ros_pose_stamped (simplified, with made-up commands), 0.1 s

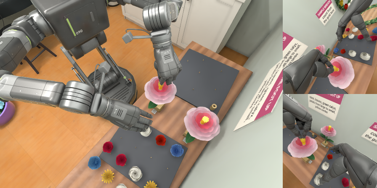R 624 -102 223, -14 31 -94, 91 41 0, 96, tips 15 -12 123, 21 106 124, 4 106 125, -13 107 122, -28 104 102. L 606 46 246, 0 0 -100, -94 34 0, 0, tips 15 -39 125, 17 -50 125, 7 -44 68, -10 -42 60, -22 -40 54. Base. Camera 806 -193 747, -38 26 -89, 64 77 -5
right_pose: {position: {x: 0.6239, y: -0.1018, z: 0.2233}, orientation: {x: -0.533, y: -0.828, z: -0.094, w: 0.148}}
right_gripper: {position: 0.0960}
right_thumb: {thumb_x: 0.0149, thumb_y: -0.0121, thumb_z: 0.1231}
right_index: {index_x: 0.0211, index_y: 0.1057, index_z: 0.1242}
right_middle: {middle_x: 0.0039, middle_y: 0.1063, middle_z: 0.1253}
right_ring: {ring_x: -0.0125, ring_y: 0.1067, ring_z: 0.1216}
right_little: {little_x: -0.0282, little_y: 0.1044, little_z: 0.1022}
left_pose: {position: {x: 0.6056, y: 0.0457, z: 0.2465}, orientation: {x: 0.574, y: -0.819, z: 0.000, w: 0.001}}
left_gripper: {position: 0.0000}
left_thumb: {thumb_x: 0.0146, thumb_y: -0.0394, thumb_z: 0.1246}
left_index: {index_x: 0.0172, index_y: -0.0497, index_z: 0.1251}
left_middle: {middle_x: 0.0066, middle_y: -0.0438, middle_z: 0.0675}
left_ring: {ring_x: -0.0098, ring_y: -0.0418, ring_z: 0.0597}
left_little: {little_x: -0.0216, little_y: -0.0398, little_z: 0.0543}
base: {forward: 0.0000, left: 0.0000, turn_left: 0.000}

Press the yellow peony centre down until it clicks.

right_pose: {position: {x: 0.6246, y: -0.1019, z: 0.2235}, orientation: {x: -0.533, y: -0.828, z: -0.095, w: 0.148}}
left_pose: {position: {x: 0.6058, y: 0.0467, z: 0.2489}, orientation: {x: 0.574, y: -0.819, z: -0.002, w: 0.002}}
left_thumb: {thumb_x: 0.0158, thumb_y: -0.0465, thumb_z: 0.1223}
left_index: {index_x: 0.0181, index_y: -0.0433, index_z: 0.1233}
left_middle: {middle_x: 0.0066, middle_y: -0.0438, middle_z: 0.0674}
left_ring: {ring_x: -0.0099, ring_y: -0.0410, ring_z: 0.0602}
left_little: {little_x: -0.0213, little_y: -0.0399, little_z: 0.0543}
base: {forward: 0.0000, left: 0.0002, turn_left: 0.000}
